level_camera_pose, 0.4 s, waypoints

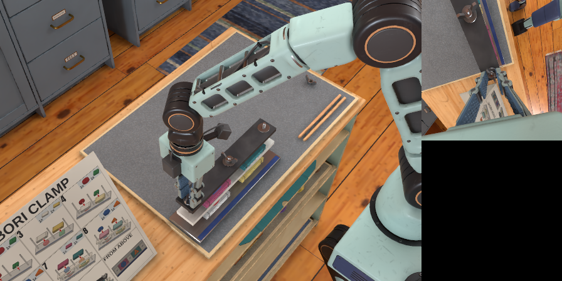R -42 912 568, 0 100 0, 71 0 -70, 23. Base. Camera 1064, 0 79 62, 100 0 0
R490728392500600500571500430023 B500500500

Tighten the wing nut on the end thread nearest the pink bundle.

R490728392500600500572500431000
